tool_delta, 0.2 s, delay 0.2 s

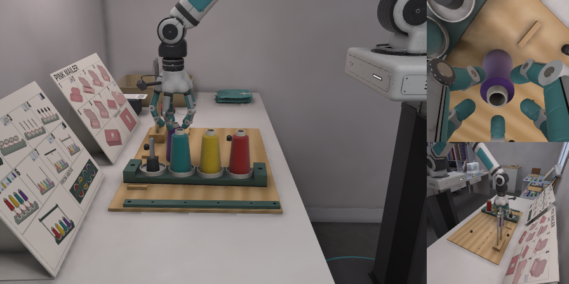R -108 343 1085, 0 100 -1, 29 1 96, 55, tips 0 -35 147, 34 -11 146, 21 29 147, -21 29 147, -34 -11 146. Base. Camera 471, 0 35 94, 100 -1 0

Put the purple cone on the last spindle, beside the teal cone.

R500500525500500500501t500500500i501500500m501501500r500500500l500500500 B500500500
